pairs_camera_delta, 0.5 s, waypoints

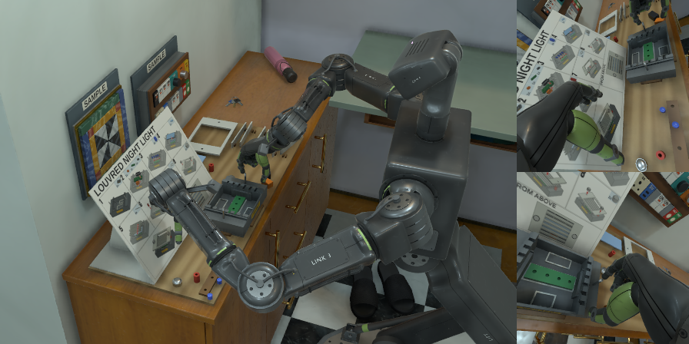R -14 7 1791, -3 80 60, -82 -36 44, 35, tips 15 14 125, 15 84 125, 6 43 75, -10 41 66, -21 39 60. L -200 124 1542, -1 80 60, 18 60 -78, 96, tips 15 12 123, 21 -106 124, 4 -106 125, -13 -107 122, -28 -104 102. Base. Camera 1181, 2 -80 -61

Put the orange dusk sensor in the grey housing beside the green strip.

R: position x=+41 y=-10 z=+57 rotation rx=-0.3 ry=+10.4 rz=+7.3 grip=-9 thumb thumb_x=+0 thumb_y=+1 thumb_z=-1 index index_x=+0 index_y=-8 index_z=+0 middle middle_x=+0 middle_y=+0 middle_z=+0 ring ring_x=+0 ring_y=+0 ring_z=+0 little little_x=+1 little_y=+0 little_z=-1 | L: position x=+0 y=+1 z=+0 rotation rx=-0.1 ry=+0.0 rz=+0.0 thumb thumb_x=+0 thumb_y=+0 thumb_z=+0 middle middle_x=+0 middle_y=+0 middle_z=+0 | base forward=+1 left=+0 turn_left=+0.0
